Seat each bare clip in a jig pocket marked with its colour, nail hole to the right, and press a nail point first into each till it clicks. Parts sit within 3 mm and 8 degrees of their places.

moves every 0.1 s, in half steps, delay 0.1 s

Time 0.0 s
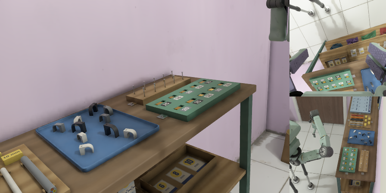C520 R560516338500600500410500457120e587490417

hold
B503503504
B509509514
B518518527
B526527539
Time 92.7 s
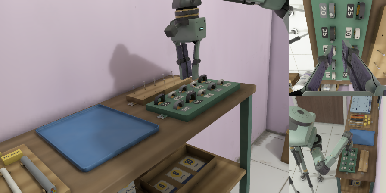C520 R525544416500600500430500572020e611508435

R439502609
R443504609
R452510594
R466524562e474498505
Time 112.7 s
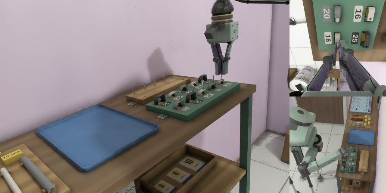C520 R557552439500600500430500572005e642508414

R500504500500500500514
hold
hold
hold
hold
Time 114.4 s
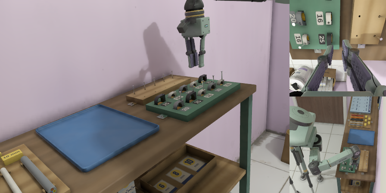C520 R533547459500600499430501572020e617504431

R411504574
R435516553
R465532530
R485536514
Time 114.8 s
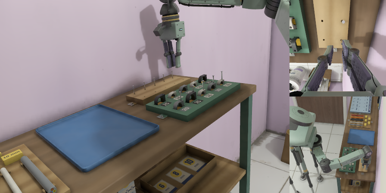C520 R519550471501600499430501572020e601506437

R496528504
R500516500
hold
R500502502
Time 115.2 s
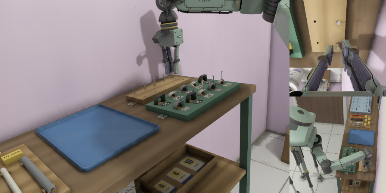C520 R519554471500600500430500572020e602508438

hold
hold
R500500500500500500480
hold
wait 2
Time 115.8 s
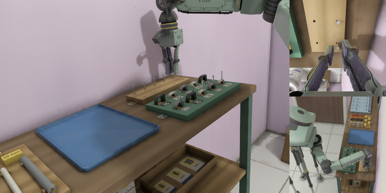C520 R519554471500600500430500572016e602508438

hold
hold
hold
hold
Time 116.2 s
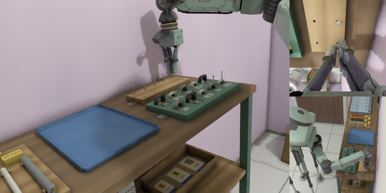C520 R519554471500600500430500572005e602508438

R500494500
R500486500
R500468498
R502450498
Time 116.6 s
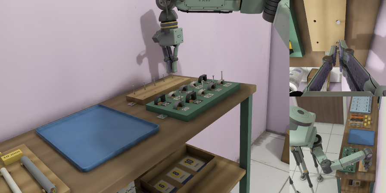C520 R519552471500600500431500572005e601506437

R511450493
R528466481
R553484466e558484476
R579494447
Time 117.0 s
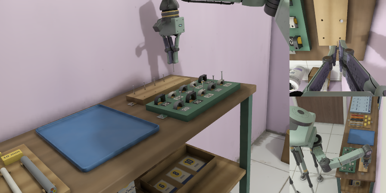C520 R523543468500600501430499572005e607502434

R592498438
R590500438
R573504450
R543508469
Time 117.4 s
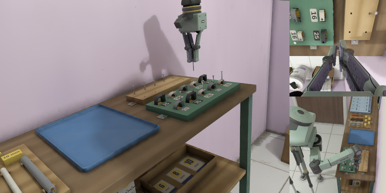C520 R542543456499600501431499572005e626502424

R521510486
hold
hold
R500500500
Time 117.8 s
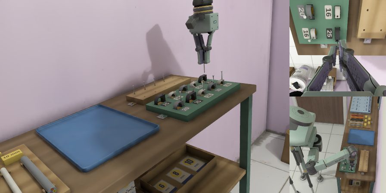C520 R546544453500600500430500572005e629503423

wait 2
R500502500
R500506500
R500510500
R500514500
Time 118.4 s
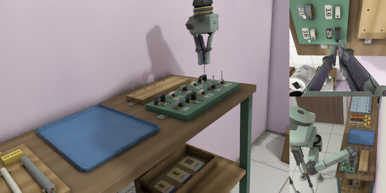C520 R546545453500600500430500572005e629504423

R500526498
R500538498
R500534500
R500524500
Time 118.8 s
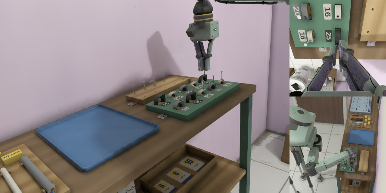C520 R546552453500600500431500572005e630507424

R500516500
R500514500
R500504500
R500494500
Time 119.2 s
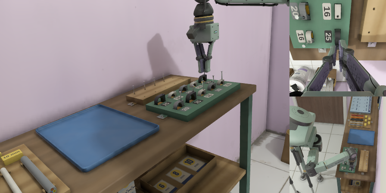C520 R546552452500600500431500572005e630507424

R500492500
hold
hold
hold
R500506500
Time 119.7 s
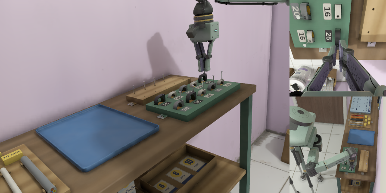C520 R546551452500600500430500572005e630506424

R500510500
R500508500
hold
hold
R500504500500500500514
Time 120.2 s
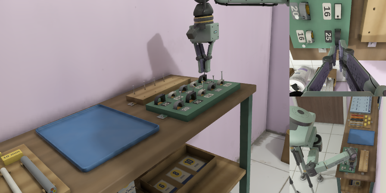C520 R546552452500600500430500572005e630507424

hold
hold
hold
hold
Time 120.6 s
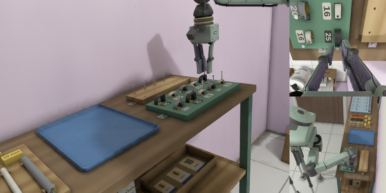C520 R546552452500600500430500572020e630507424

hold
R500494500
R500482500
R496472500
R492470503
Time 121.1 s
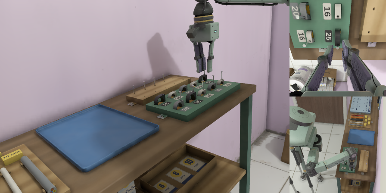C520 R545550452500600500431500572020e630505424

R471476509
R439488517
R408498526
R387502532
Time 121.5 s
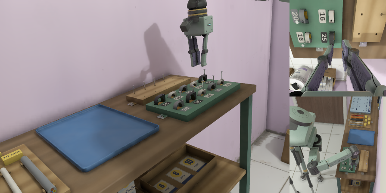C520 R536546455500600500430500572020e618503430

R385504532
R396508527
R424518520
R459534512
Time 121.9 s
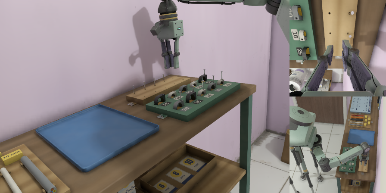C520 R513547462500600500430500572020e597503437

R487540505
R498530500
R500516500
hold
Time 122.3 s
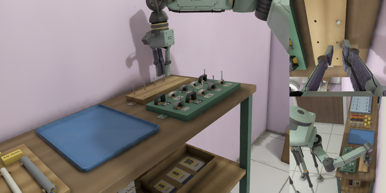C520 R510554463500600500430500572020e596506438

hold
hold
R502500500500500500480
hold
R500500500
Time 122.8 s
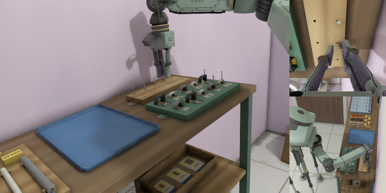C520 R510554463500600500430500572014e596506438

hold
hold
hold
hold
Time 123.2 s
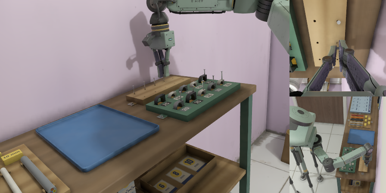C520 R510554463500600500430500572005e596506438

hold
R500494500
R500484500
R500470500
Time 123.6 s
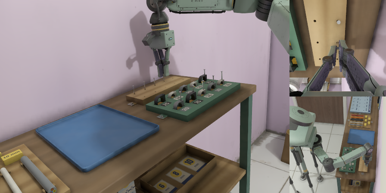C520 R510553463500600500430500572005e596505438

R500458500
R509462493
R526478479
R550494460e556484480
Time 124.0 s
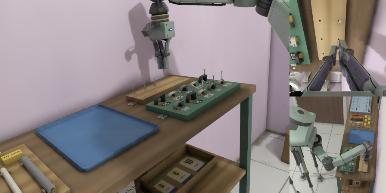C520 R512545460500600501430499572005e598502436

R572498442498502500500e579488471
R585498433
R585500433
R567504447
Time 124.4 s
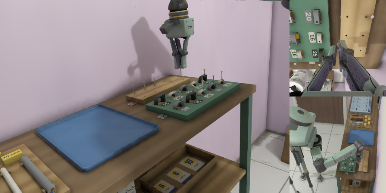C520 R529545447499600501431499572005e617500429

R543508465
R519506486
R506504495
hold
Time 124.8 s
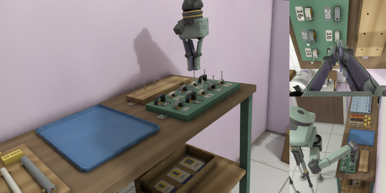C520 R535546442500600500431500572005e623501426

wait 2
R500502500
R500506500500498500500
R500510500
R500514500
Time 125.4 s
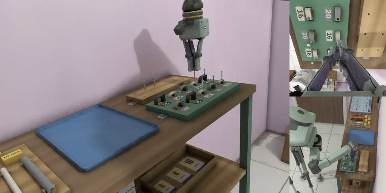C520 R535547442500600500431500572005e623502426

R500518500
R500520500
R500522500
R500520500
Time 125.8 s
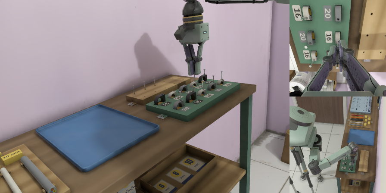C520 R535551442500600500430500572005e623504427

R500516500
hold
R500504500
R500494500
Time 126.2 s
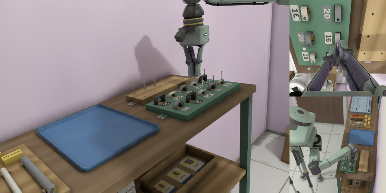C520 R535552442499600500430500572005e623504427

R500492500
hold
hold
hold
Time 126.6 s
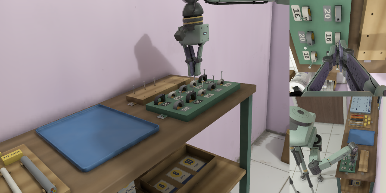C520 R535551442500600500430500572005e623503427

R500506500
R500510500
R500508500
hold
hold
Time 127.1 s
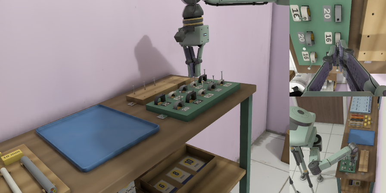C520 R535552442500600500430500572005e623504427

R500504500500500500514
hold
hold
hold
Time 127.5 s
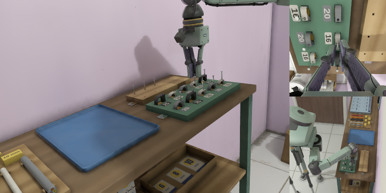C520 R535552442500600500430500572019e623504427

hold
hold
R500494502
R500482502
R500472500
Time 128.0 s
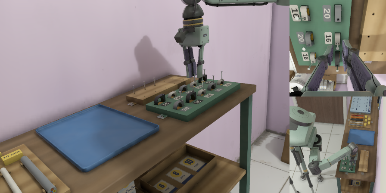C520 R535551442500600500430500572020e623503427

R498470500
R481478506
R453488515
R420498527
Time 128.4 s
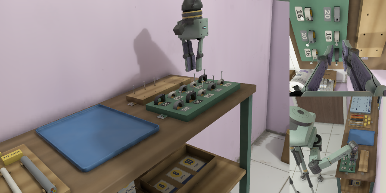C520 R532546443500600500430500572020e618501429

R393502536
R385504538
R393506536
R417516529
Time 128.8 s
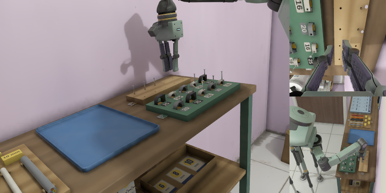C520 R510546451500600499430501572020e595500436

R453534515
R483540506
R496532502
R498518500
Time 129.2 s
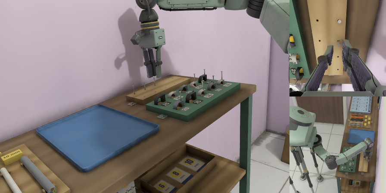C520 R501552454500600500431501572020e589503438

hold
hold
hold
R500500500500500500480
hold
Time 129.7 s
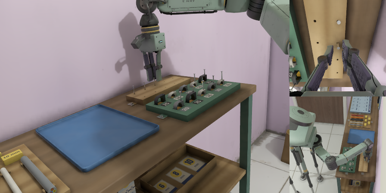C520 R501554454500600500431500572020e590504439

hold
hold
hold
hold
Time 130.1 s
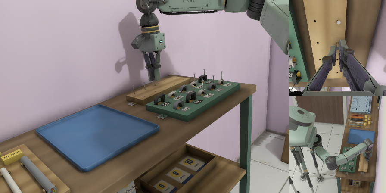C520 R501554454500600500431500572005e590504439

hold
hold
R500494500
R500486500
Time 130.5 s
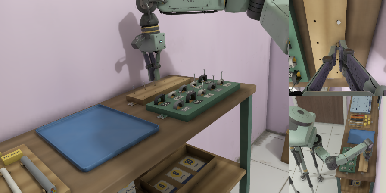C520 R501554454500600500431500572005e590504439

R500470500
R500454500
R509456493
R526474477
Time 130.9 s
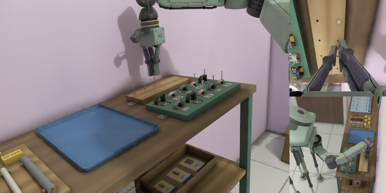C520 R501547454499600500431500572005e589500437

R548488459e553482484
R570498440e573500486
R583500429e584522491
R583500433e579524488
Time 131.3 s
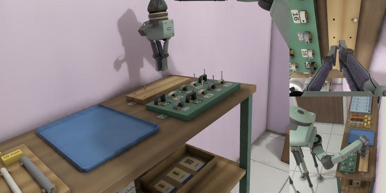C520 R513544443499600501430499572005e604500434

R565502447
R541506465
R518508484
hold
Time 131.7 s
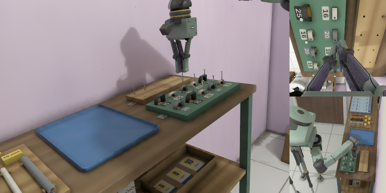C520 R525545433499600500430499572005e614502431

hold
R500500500
hold
R500502500
R500504500
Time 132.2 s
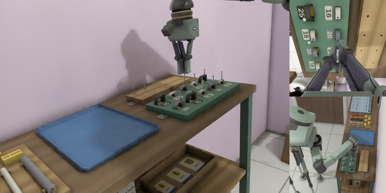C520 R525546433500600500431500572005e614502431

R500508500
R500512502
R500518502
R500526500
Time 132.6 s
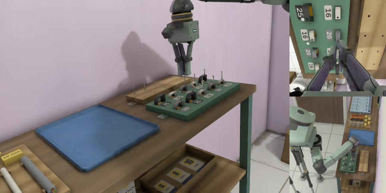C520 R525548433500600500430500572005e614504432

R500528500
R500524500
R500518500
R500516500
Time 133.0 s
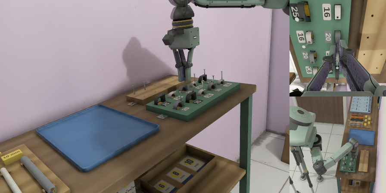C520 R525552433499600500431499572005e615505432

R500510500
R500498500
R500492500
hold
